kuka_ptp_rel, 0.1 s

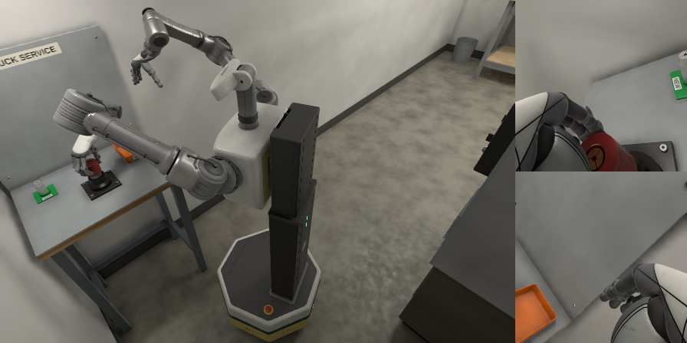R joints 96 56 -44 95 -105 105 -125, 594 -130 1190, 0 0 -100, 100 0 0, 104, tips 9 -10 133, 25 112 135, 7 113 135, -11 113 131. L joints 121 41 -122 95 112 -91 156, 661 224 989, 0 0 -100, 13 -99 0, 58, tips 13 -14 134, 26 -88 135, 7 -88 135, -11 -82 131. Torso joints 614. Base. Camera -335 735 1751, 33 -65 -68, -91 -41 -4

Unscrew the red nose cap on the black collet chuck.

L: PTP_REL {A1 0.37, A2 3.24, A3 -0.13, A4 5.33, A5 -7.40, A6 4.10, A7 -6.02}
L: GRIP(66.8)
L: SET_middle({middle_x 0.0, middle_y 1.1, middle_z 0.0})
